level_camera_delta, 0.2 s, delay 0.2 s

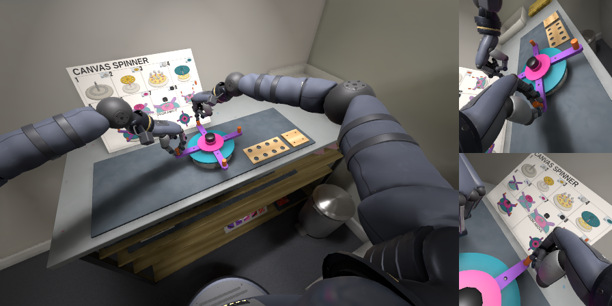R -125 412 575, -26 96 5, -84 -25 49, 0, tips 21 44 81, 17 49 125, 6 44 75, -10 40 66, -22 39 59. L -180 425 407, 1 100 1, -72 2 -69, 6, tips 15 -36 124, 23 -55 125, 6 -58 125, -10 -43 56, -22 -42 50. Base. Camera 1360, 0 73 68, 100 0 0

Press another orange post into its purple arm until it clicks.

R503527501498500497500t500500500i500498499m500500500r500500500l500500500 L499509502499500500494t502485495i499506498m499507498r500500500l500500500 B500500500
